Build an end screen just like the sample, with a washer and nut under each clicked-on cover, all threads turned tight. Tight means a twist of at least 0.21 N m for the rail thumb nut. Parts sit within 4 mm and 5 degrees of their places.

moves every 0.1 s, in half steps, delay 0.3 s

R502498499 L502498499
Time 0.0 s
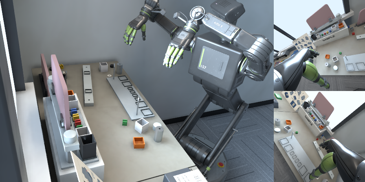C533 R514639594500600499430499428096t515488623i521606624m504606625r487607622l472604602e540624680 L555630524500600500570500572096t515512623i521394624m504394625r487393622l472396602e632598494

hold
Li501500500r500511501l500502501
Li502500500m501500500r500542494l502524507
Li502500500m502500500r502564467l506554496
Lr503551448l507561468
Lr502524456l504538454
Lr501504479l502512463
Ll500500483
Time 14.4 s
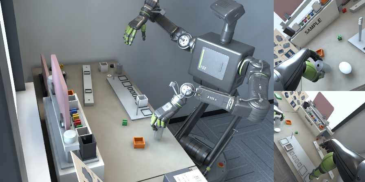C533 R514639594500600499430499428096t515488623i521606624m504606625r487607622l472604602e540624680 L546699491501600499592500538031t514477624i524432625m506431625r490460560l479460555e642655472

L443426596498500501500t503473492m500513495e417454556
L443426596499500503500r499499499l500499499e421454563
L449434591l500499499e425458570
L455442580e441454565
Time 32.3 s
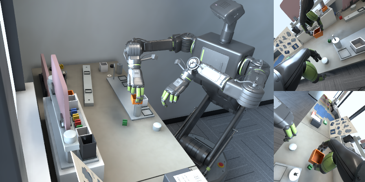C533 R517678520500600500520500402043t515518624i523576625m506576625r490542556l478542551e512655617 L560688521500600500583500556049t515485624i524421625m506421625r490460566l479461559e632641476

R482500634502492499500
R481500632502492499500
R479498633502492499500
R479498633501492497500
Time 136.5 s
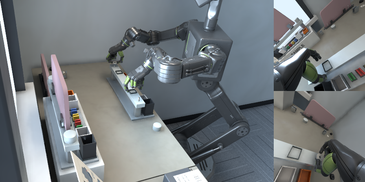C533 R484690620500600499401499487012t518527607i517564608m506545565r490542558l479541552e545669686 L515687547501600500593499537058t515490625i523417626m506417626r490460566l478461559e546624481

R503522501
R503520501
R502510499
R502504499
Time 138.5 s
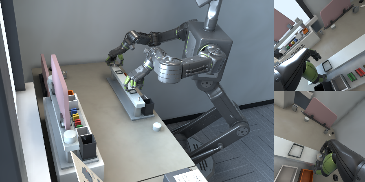C533 R484696620499600498401499487019t517523607i517570608m506544572r490540563l478539557e548672687 L515687547501600500593499537058t515490625i523417626m506417626r490460566l478461559e546624481

R502460499
R502474499l501500501
hold
hold
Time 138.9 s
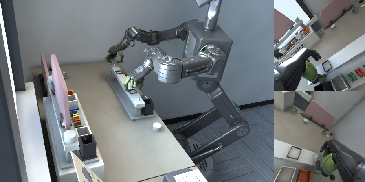C533 R484689620499600498401499487019t517523607i517570608m506544574r490540565l478539558e546670686 L515687547501600500593499537058t515490625i523417626m506417626r490460566l478461559e546624481

Rl500500501
hold
Rt501498504i500504506m500500505
Rt501489513i501515515m499504522
Rt501477517i503527517m499525543
R503498501t499471512i503526510m500549543
Rt500476504i506518502m501557528
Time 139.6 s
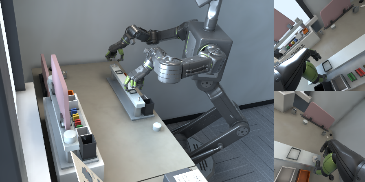C533 R484687620499600498401499487021t517522609i517573612m506543577r490540566l479539560e545668686 L515687547501600500593499537058t515490625i523417626m506417626r490460566l478461559e546624481

Rt498487499i505508498m501537508
Rt498495499m501519501
Rt498498499
R501498502t499505501i500499500m500496500
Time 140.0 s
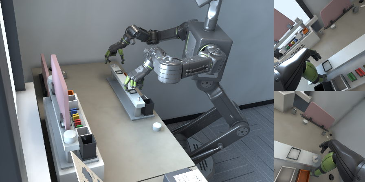C533 R484687620499600498401499487094t517491624i522604625m506595626r490540566l479539560e545668686 L515687547501600500593499537058t515490625i523417626m506417626r490460566l478461559e546624481

R500506519500512500500t499516501i500491499m500489499
R497514541500528500500t500516501i500492499
R496522563500540500500t500512500i500494499m500488500
R493526579502548499500t500511500i501491500m500487501
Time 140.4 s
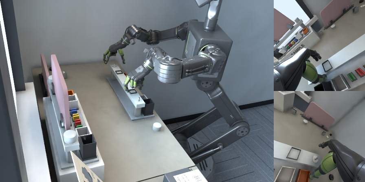C533 R484688621499600498401499488094t515491624i523599626m506602626r490540566l479539560e546669687 L515687547501600500593499537058t515490625i523417626m506417626r490460566l478461559e546624481

R492530584502554499500t500513500i500488500m500488500
R490530585502554499500t500513500m500488500e519502517
R492530584502554499500t500504500i500490500m500493500e515502514
R492530581502554499500t500502500i500495500m500495500e514506508
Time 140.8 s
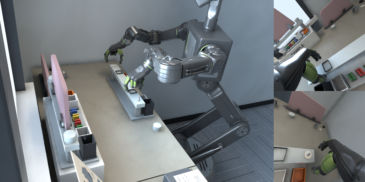C533 R482693635499600498402500519063t515509624i524588626m506586626r490540566l479539560e550671690 L515687547501600500593499537058t515490625i523417626m506417626r490460566l478461559e546624481

R493530574503554501500t500502500i500495500m500496500e507510500
R493530567503554501500t500499500i500499500m500499500e503510493
R494532557502546499500t500503499i500496499m500497499r500500499l500500499
R495530547500534500500t500502500i500498500m500499500r500500501l500499500
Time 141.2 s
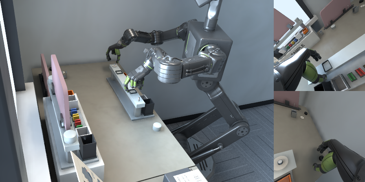C533 R480700653500600499418500557045t515517625i524577626m506577625r490540566l479539560e553672693 L515687547501600500593499537058t515490625i523417626m506417626r490460566l478461559e546624481

R498534536501518502500t500504500i500498500m500498500r500500499
R499538526t500507500i500497500m500497500r500500497l500500498
R500528516t500499500i500501500m501500500r500501500l501500500
R500512507500500500500t500498500i500501500m500501500r500500501
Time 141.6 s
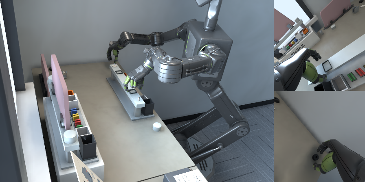C533 R478708665500600499439500579039t515520624i523573625m506574625r490540566l478539560e555674692 L515687547501600500593499537058t515490625i523417626m506417626r490460566l478461559e546624481

hold
hold
hold
hold
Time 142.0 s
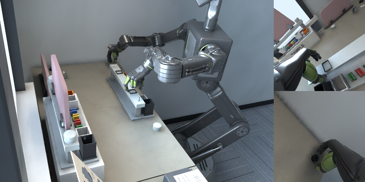C533 R478713668499600500439500580038t515520624i524573625m506574625r490540566l479539559e556675692 L515687547501600500593500537058t515490625i523417626m506417626r490460566l478461559e546624481

hold
R502516499t500505500i500495500m500495500
R503532501502500499500
R503526501t500505500i500495500m500495500
R500508500t500504500i500495500m500495500
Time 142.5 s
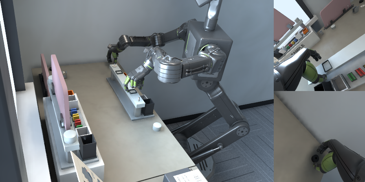C533 R478714668499600500439500579037t515521624i524573625m506573625r490540566l479539560e557675692 L515687547501600500593500537058t515490625i523417626m506417626r490460566l478461559e546624481

R502500499t500504500i500495500m500495500
Rt500504500i500495500m500495500
R502498499t500499500i500495500m501500500
Rt500501500i500499500m500499500
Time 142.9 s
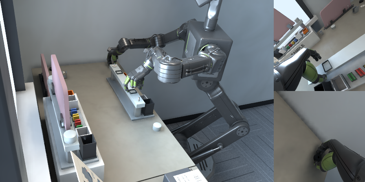C533 R478718668500600501439500580026t515526624i524567625m506567625r490540566l479539560e557677692 L515687547501600500593499537058t515490625i523417626m506417626r490460566l478461559e546624481

Rt500510498i499497499m500496499r500500499l500501499
Rt501519495i499494498m499492497r500500497l500500497
R502494499t501517495
R503472493i499492498m500491497r500500497l501500497
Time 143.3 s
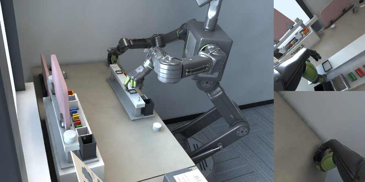C533 R478718668500600501439500580023t515526625i524564626m506565626r490540566l479539559e557677691 L515687547501600500593499537058t515490625i523417626m506417626r490460566l478461559e546624481

R503448486501498502500r500500497l501501497
R505438469500486500500t501516496e485480506
R508440455500470500500i499492497r500500497l500500498
R507446449500458500500t501517495m499490496r500500497l500500498
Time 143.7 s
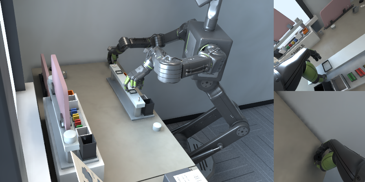C533 R478713667499600501439499579021t515528624i524563626m507565626r490540562l479539556e556675691 L515687547501600500593499537058t515490625i523417626m506417626r490460566l478461559e546624481

R508452447500448500500l500500498
R511454440500444500500t502518495r500501498l500501498
R512452435500444500500t502519494i499491498
R510450431500444500500t502520494m500490496
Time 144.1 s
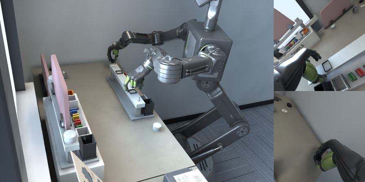C533 R479702658499600501422499562021t515528624i524563625m506565626r490540559l479540553e554672693 L515687547501600500593499537058t515490625i523417626m506417626r490460566l478461559e546624481

R511450428499444498500i498491497r499501499l500501499
R511452428499444498500t501521493i498490496m500489495
R510454431498444501500t501522493r499501499
R510460438498444501500r500502499e484480496
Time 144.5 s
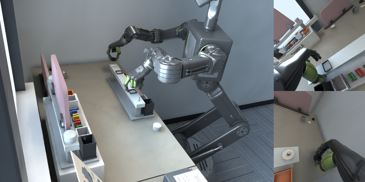C533 R481692644499600501403499525020t516528624i524563626m506565625r491541557l479541552e553669694 L515687547501600500593499537058t515490625i523417626m506417626r490460566l478461559e546624481

R510468446500446500500m499489496
R507476454500454500500
R506486459498464501500
R506506466498480501500
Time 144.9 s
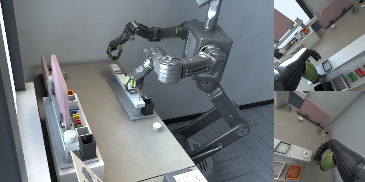C533 R483683628499600501402499478020t515528624i524562625m507565625r490543556l478541551e548664692 L515687547501600500593500537058t515490625i523417626m506417626r490460566l478461559e546623481

R505522476
R503520486
hold
R502500499
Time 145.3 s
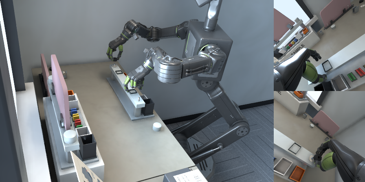C533 R484684621498600500408499461020t515528624i524562625m506565625r490543556l478541551e546665690 L515687547501600500593499537058t515490625i523417626m506417626r490460566l478461559e546624481

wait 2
R503500501
R504504502
R503512501
R503516501
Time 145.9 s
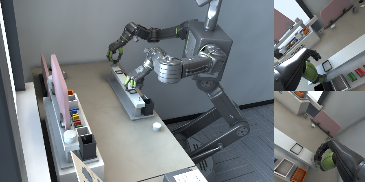C533 R484685620499600500408499462020t515528624i524562625m506565625r490543556l478541551e546666689 L515687547501600500593499537058t515490625i523417626m506417626r490460566l478461559e546624481

R503514501
hold
hold
R502498499
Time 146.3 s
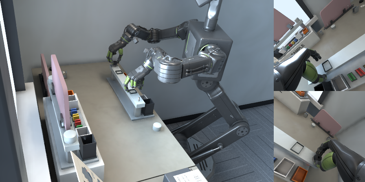C533 R484688620499600500408499462020t515528624i524562625m506565625r490543556l478541551e547667690 L515687547501600500593499537058t515490625i523417626m506417626r490460566l478461559e546624481

hold
hold
R502498499500534500500
R502500499502566499500
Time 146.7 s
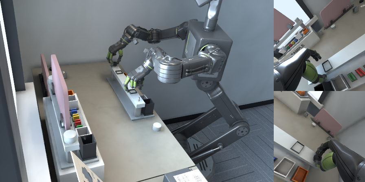C533 R484689620499600500408499462020t515529624i524562625m506565625r490543556l478541551e548667690 L515687547501600500593499537058t515490625i523417626m506417626r490460566l478461559e546624481

R501500497503580501500
R502500499501576502500t502516495i499492498m500491496
R502500499500548500500t501506499i500498500m500497499
Rt500499500i500501500m500501500
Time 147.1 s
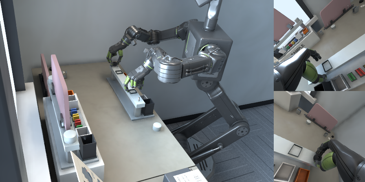C533 R484689620499600501400499492020t515529624i524563625m506565626r490543556l478541551e544670683 L515687547501600500593499537058t515490625i523417626m506417626r490460566l478461559e546624481

R503500501500502500500t501497500i500503500m500503500
Rt501495500i500505500m500505500
Rt501491500i500511500m500509500r500498504l500500503
R502498499t500493500i499509500m500507500r500499503l500499503
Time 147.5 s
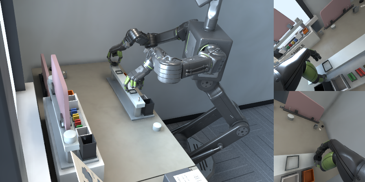C533 R484689620499600501402499521023t514527624i524564625m506567626r490543556l478541551e541671678 L515687547501600500593499537058t515490625i523417626m506417626r490460566l478461559e546624481

Rm500503500r500498507l501498506
Rt500499500i500501500r500500504l500499503
Rr500500504l500500503
Rr500500502l500500502
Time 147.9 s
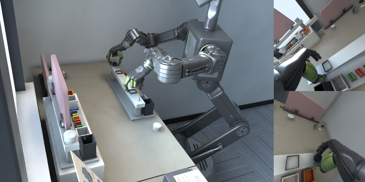C533 R484689620499600501402499521040t515520624i524574625m506575626r490542559l478541554e542672678 L515687547501600500593499537058t515490625i523417626m506417626r490460566l478461559e546624481

Rr500500502
hold
Rr500500502l500500501
Rr500499501
R499498498r500499501
R482500490500496500500
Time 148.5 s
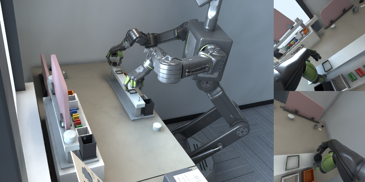C533 R484689620499600501402499521040t515519624i524574625m506575626r490541565l478540559e542672678 L515687547501600500593499537058t515490625i523417626m506417626r490460566l478461559e546624481

R464500482500492500500l501499501
R458500488500490500500
R461498500501490502500
R472498519501490502500t499503500e499486517
R484498533498490501500
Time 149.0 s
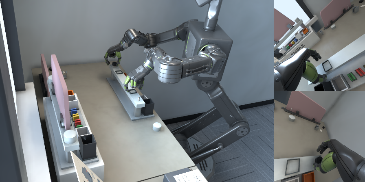C533 R480690618499600501402499518041t515518625i524574625m506575626r490540566l478539559e540671675 L515687547501600500593500537058t515490625i523417626m506417626r490460566l478461559e546624481

R500498539500490500500t495505499
R517500541500490500500t490504499
R535502528500490500500t487497500
R546504510502488499500t486490501
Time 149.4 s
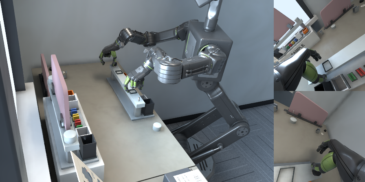C533 R474690619499600501401499510041t523518625i524574625m506575626r490540566l479539560e539669677 L515687547501600500593499537058t515490625i523417626m506417626r490460566l478461559e546624481

R543506486502488499500t491484502
R531504465500488500500t498482502
R509500457500488500500t502487502
R490500459500490500500t505492501
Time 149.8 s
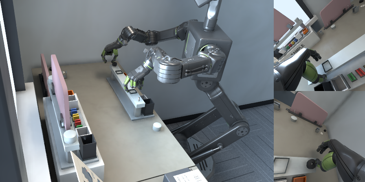C533 R479689625499600501400499503031t509529622i524574625m506575626r490540566l479539560e544669684 L515687547501600500593500537058t515490625i523417626m506417626r490460566l478461559e545624481

R474500476500490500500t506497501
R467498492500490500500t506503500
R469496511500490500500t504506500
R477496528498490501500t502511500
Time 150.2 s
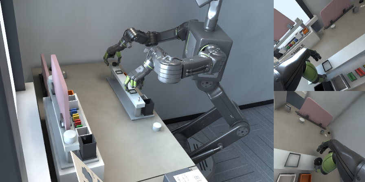C533 R479690616499600501400499495049t510510624i524574625m506575626r490540566l479539560e541669679 L515687547501600500593499537058t515490625i523417626m506417626r490460566l478461559e546624481

R491498540498490501500t497514500
R508500544501492502500t492514499
R523500540503490501500t489511499
R533502529503488501500t483504500
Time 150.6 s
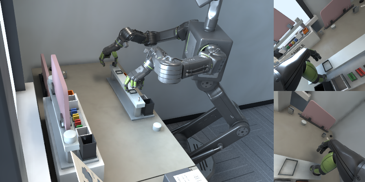C533 R474690617499600500401499487049t526510625i524574625m506575626r490540566l479539560e541668681 L515687547501600500593499537058t515490625i523417626m506417626r490460566l478461559e546624481

R538504513502488499500t480495502
R535506496502490499500t478485504
R521506485503490498500t476477504
R506506478503488498500t474474503
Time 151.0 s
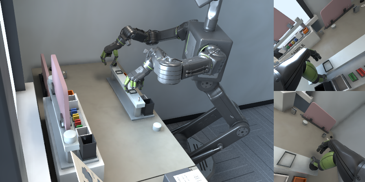C533 R477689620498600500402498481024t532536620i524574625m506575626r490540566l479539560e544668685 L515687546501600500593499537058t515490625i523417626m506417626r490460566l478461559e546624481

R485506483502488499500t475476500
R471504494500490500500t480483498
R465504511500490500500
R469504530503490501500t487498498e501486513
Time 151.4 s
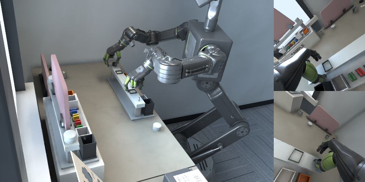C533 R481690615498600500404499473039t513521624i524574625m506575626r490540566l479539560e543669682 L515687547500600500593500537058t515490625i523417626m506417626r490460566l478461559e545624481

R481502546503490501500t486507498
R494504557501490502500t483513498
R510504557t478517498
R523504551t476520498
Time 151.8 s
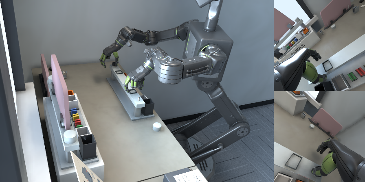C533 R476690613499600500406499467058t516501624i524574625m506575626r490540566l479539560e541668681 L515687546500600500593499537058t515490625i523417626m506417626r490460566l478461559e546624481

R534502517t484524497
R544500488t508507501
R536496483t514500502
Rt514497502
